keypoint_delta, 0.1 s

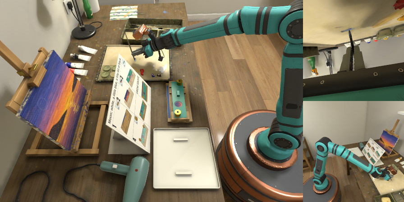R -125 706 916, -87 47 13, -14 0 -99, 6. Base. Camera 763, -3 78 62, 100 4 0

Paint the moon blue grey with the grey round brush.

R501501504499500495500500506 B500500500
